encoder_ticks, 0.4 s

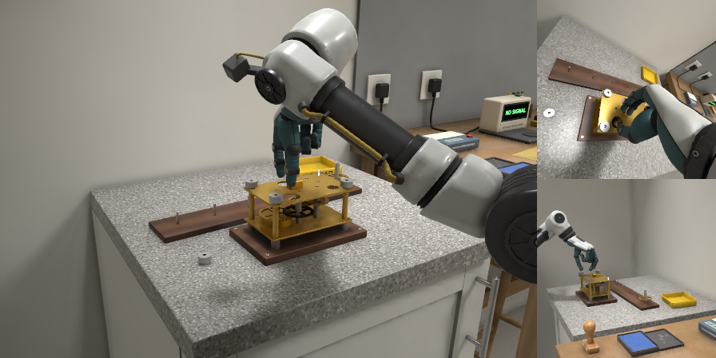R joints 23 2 97 -27 -95 44, 505 -324 997, 0 0 -100, 60 -80 0, 24, tips 15 27 124, 24 67 125, 6 67 125, -10 40 66, -21 39 60. Torso joints 440. Base. Camera 198 306 1227, 45 -83 -32, -88 -48 0
2310,2073,3156,1743,965,2551,24,15,27,124,24,67,125,6,67,125,-10,40,66,-21,39,60,440,0,0,2048

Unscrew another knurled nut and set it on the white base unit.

2287,2178,3153,1725,793,2843,24,15,27,124,24,67,125,6,67,125,-10,40,66,-21,39,60,440,0,0,2048
